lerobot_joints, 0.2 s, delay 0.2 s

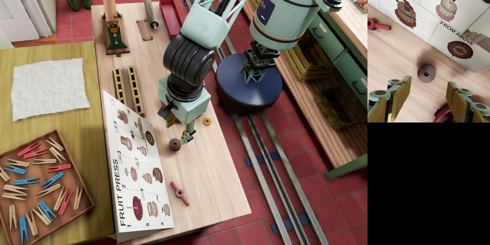R joints -40 59 77 0 46 15, 744 600 110, -2 -2 -100, 43 -90 1, 68. Torso joints 143. Camera 889 944 816, -21 -45 -87, -96 25 11
{"j1.pos": -40.1, "j2.pos": 58.7, "j3.pos": 76.7, "j4.pos": -0.1, "j5.pos": 45.9, "j6.pos": 14.7, "grip.pos": 38, "t1.pos": 143.4}

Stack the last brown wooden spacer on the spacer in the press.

{"j1.pos": -40.3, "j2.pos": 61.7, "j3.pos": 76.2, "j4.pos": 0.1, "j5.pos": 42.2, "j6.pos": 14.7, "grip.pos": 38, "t1.pos": 143.5}
